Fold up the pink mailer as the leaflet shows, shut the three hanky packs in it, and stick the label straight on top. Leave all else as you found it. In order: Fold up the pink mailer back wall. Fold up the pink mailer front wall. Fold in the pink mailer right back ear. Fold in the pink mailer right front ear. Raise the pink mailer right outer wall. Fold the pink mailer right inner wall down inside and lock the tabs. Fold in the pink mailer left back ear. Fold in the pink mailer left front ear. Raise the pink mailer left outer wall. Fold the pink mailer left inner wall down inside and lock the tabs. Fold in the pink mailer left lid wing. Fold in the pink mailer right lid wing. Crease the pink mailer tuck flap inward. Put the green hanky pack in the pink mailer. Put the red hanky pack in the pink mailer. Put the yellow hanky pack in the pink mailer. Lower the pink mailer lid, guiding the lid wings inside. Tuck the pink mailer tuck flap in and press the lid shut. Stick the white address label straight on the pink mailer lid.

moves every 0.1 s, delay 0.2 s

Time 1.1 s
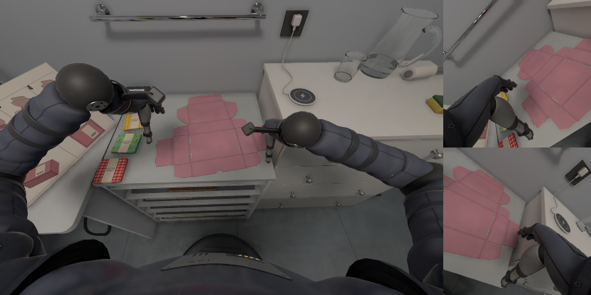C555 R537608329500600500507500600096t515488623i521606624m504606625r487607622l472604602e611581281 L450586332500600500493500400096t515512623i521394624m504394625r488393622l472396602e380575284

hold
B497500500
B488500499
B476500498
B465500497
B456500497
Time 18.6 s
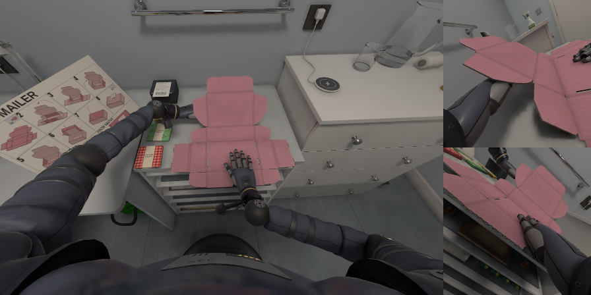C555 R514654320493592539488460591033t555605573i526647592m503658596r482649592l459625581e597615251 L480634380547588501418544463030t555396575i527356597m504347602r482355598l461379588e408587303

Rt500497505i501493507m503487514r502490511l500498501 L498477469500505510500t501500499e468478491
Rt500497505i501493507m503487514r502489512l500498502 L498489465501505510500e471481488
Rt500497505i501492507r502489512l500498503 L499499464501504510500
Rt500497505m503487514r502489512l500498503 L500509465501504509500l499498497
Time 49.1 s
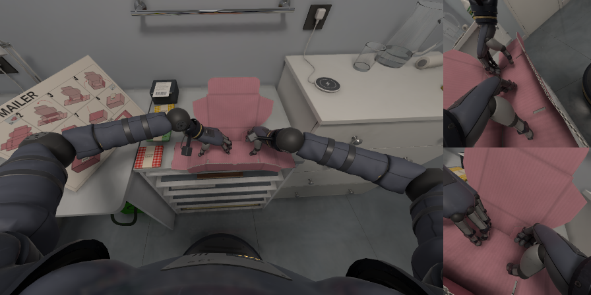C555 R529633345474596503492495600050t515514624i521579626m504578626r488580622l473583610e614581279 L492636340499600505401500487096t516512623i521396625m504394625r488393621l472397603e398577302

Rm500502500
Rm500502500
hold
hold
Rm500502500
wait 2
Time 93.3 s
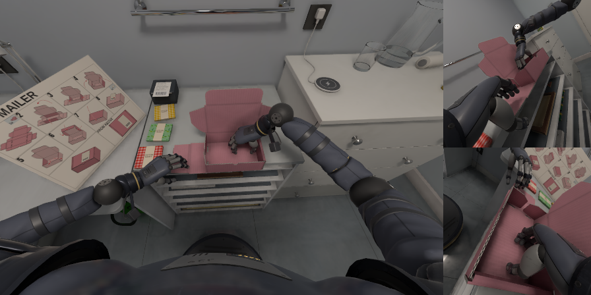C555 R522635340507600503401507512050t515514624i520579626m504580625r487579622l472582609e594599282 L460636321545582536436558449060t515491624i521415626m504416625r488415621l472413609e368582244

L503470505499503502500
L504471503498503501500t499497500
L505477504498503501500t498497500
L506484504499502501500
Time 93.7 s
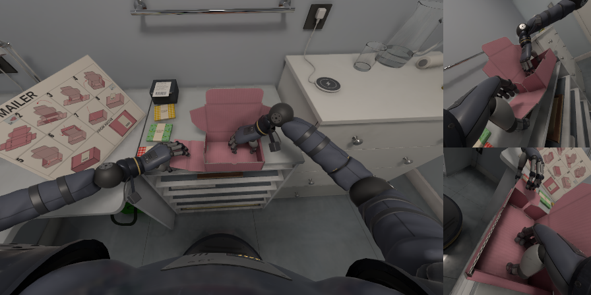C555 R522635340507600503401507512051t515514624i521581625m504580625r487579622l472582609e594599282 L461626326544583533433555451062t516492624i521415626m504416625r488415621l472413609e365570254

Ri502505501 L508487504500501501500t498497500
Ri502504501 L508488504499501501500
L508488504499501501500e502481518
Ri502503501 L510487504499501502500t498496500e503479520
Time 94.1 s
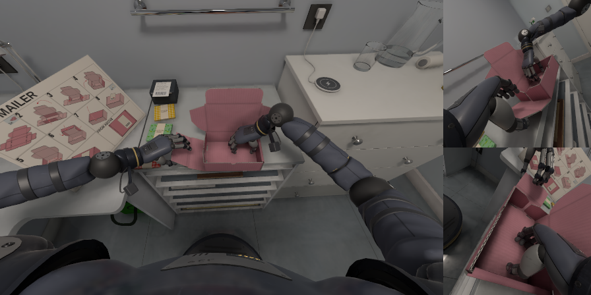C555 R522635340507600503401507512052t515514624i521582625m504580625r487579622l472582609e595599282 L464619327544584531431554452061t516492624i521415626m504416625r488415621l472413609e365562261

L512485505e504480520
Ri502503500 L512485505499502502500
Ri502502500 L515485504499502502500
L521485504498501502500t500497500
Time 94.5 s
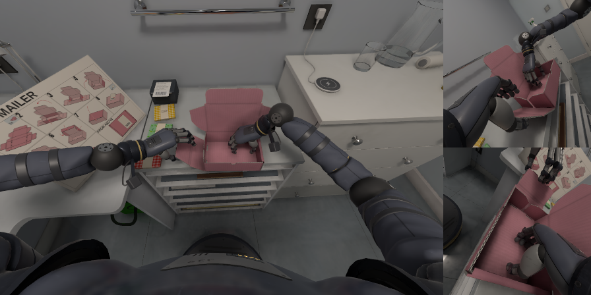C555 R521635340507600503401507512051t515514624i521581626m504580625r487579622l472582609e594599282 L469613328543586529429551452060t514491624i521415626m504416625r488415621l472413609e366553269

L528485503498500503500
Ri501502500 L531485504498500503500t501498500
Ri501501500 L530487504499500503500
L530493504499499503500t502498500
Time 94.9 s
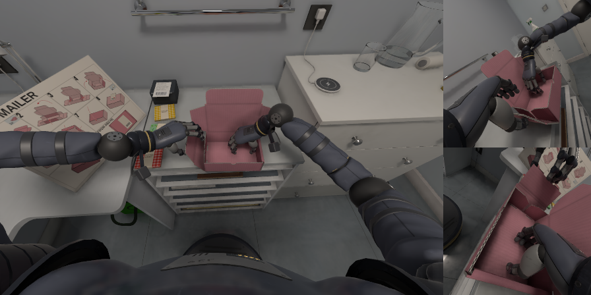C555 R521636340507600503401507512051t515514624i522581625m504580625r487579622l472582609e595599282 L479607329540588526427547451059t513490624i521415626m504416625r488415621l472413609e375541284

L530499503499498502500e539470537
Ri500500501 L530501503499498502500e544472534
Ri500499501 L530504504498497502500e550475532
L531513504498494502500t501498500e558479533
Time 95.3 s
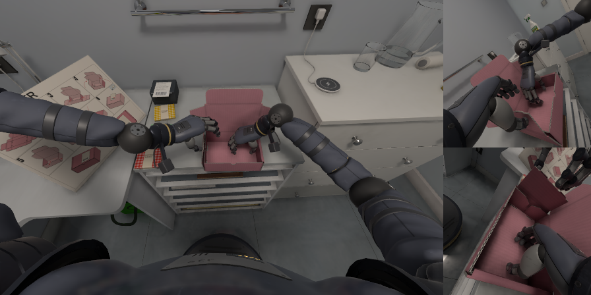C555 R521635340507600503401507512051t515514624i522581625m504580625r487579622l472582609e595599282 L491605330536590525426544449059t515490624i521415626m504416625r488415621l472413609e391527300

L522515504499492501500e558481526
L493500501501493499500e513485501
L466486499502495497500t503497500e461498477
Ri500497500 L457491497502496497500e444515470
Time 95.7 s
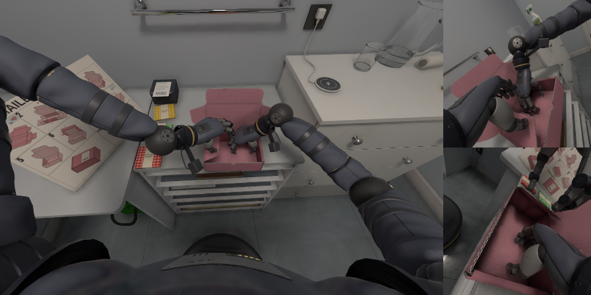C555 R521635340507600503401506512051t515514624i521581626m504580625r487579622l472582609e594599282 L500608331532591526430541442060t514491624i521415626m504416625r488415621l472413609e408518308

L461501498e447524469
Ri501497500 L466505499501498500500e453527467
L470506499501498500500e459526466
L472511498500498499500t500501500e467525469
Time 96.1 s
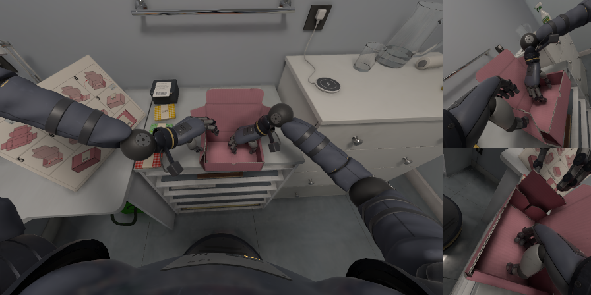C555 R521635340507600503401507512050t515514624i521579625m504580625r487579622l472582609e595599282 L484605331533589530434545440058t516489624i521415626m504416625r488415621l472413609e386526294

L472516499500497499500e474525472
L474518499501497499500t499502500e477526472
Ri500497501 L478516499e481524473
L488509500500499500500e490512485
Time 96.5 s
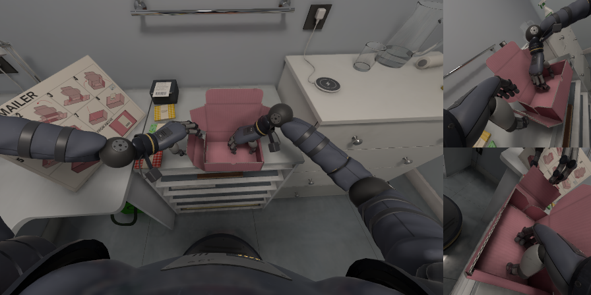C555 R521635340507600503401506512051t515514624i521580625m504580625r487579622l472582609e595599282 L471610330533589533437546437059t516489624i521415626m504416625r488415621l472413609e373538281

Le497503496
hold
hold
Ri501497500
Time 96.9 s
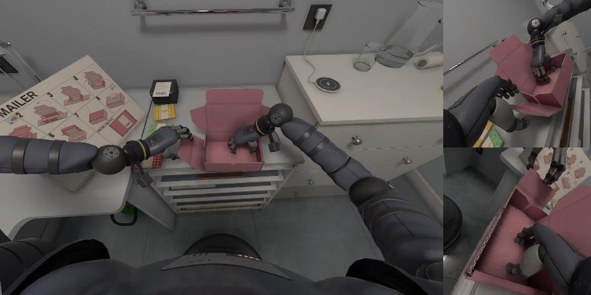C555 R521635340507600503401506512051t515514624i521580626m504580625r487579622l472582609e594599282 L466614330533588534438547437060t515490624i521415626m504416625r488415621l472413609e370541277

L500500501
L501500502
hold
Ri500497499
hold
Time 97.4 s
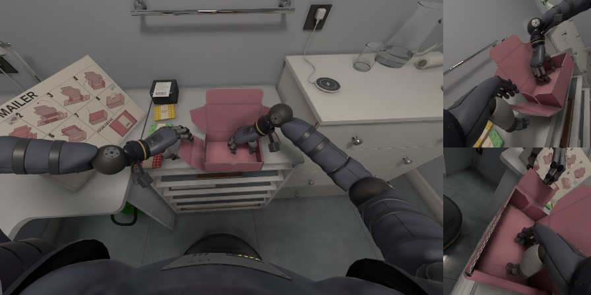C555 R521635340507600503401506512051t515514624i521580626m504580625r487579622l472582609e594599282 L466614330533588533438547437060t515490624i521415626m504416625r488415621l472413609e370541278

hold
Ri501496500
L501500501
L503499500500501499500
L506498499500502499500
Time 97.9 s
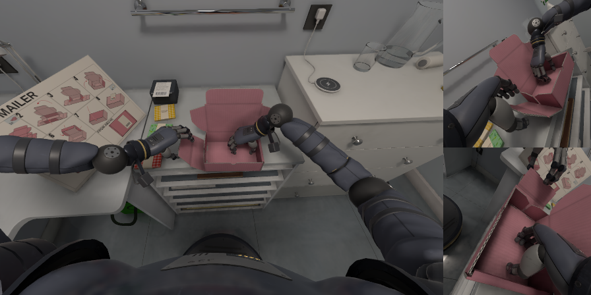C555 R521636340507600503401507512051t515514624i521580625m504580625r487579622l472582609e594599282 L466614330533588533438547437060t515490624i521415626m504416625r488415621l472413609e370541278

Ri500495501 L509497498500503498500
L513496497500505497500
L516495496500506497500e500508502
L518493495500507496500e502509503
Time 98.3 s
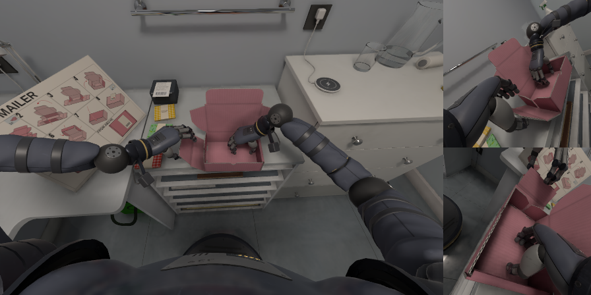C555 R521636340507600503401506512051t515514624i521580625m504580625r487579622l472582609e594599282 L470612329537587532437549440060t515491624i521415626m504416625r488415621l472413609e371542279

L521492493500508495500e501509504
Ri501496500 L523491492500509495500
L524490491500510494500
L524488489500511494500
